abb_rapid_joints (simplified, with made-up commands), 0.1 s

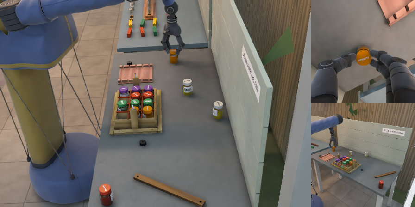R joints 102 -11 -113 82 -66 14 26, 686 302 84, 0 0 -100, -93 38 0, 36, tips 0 -30 176, 15 27 177, -15 29 178. Torso joints 695. Base. Camera 1214 -1734 1185, -25 78 -58, 96 27 -6
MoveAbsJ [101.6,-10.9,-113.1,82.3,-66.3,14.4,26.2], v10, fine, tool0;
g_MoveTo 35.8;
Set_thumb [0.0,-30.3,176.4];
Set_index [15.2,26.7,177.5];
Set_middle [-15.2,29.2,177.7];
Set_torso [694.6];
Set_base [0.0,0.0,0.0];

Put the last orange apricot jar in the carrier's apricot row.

MoveAbsJ [101.9,-10.8,-112.9,82.5,-66.4,14.7,25.8], v20, fine, tool0;
g_MoveTo 20.8;
Set_thumb [0.0,-21.5,174.3];
Set_index [15.2,20.2,175.7];
Set_middle [-15.2,21.6,176.0];
Set_base [-0.1,0.1,0.0];
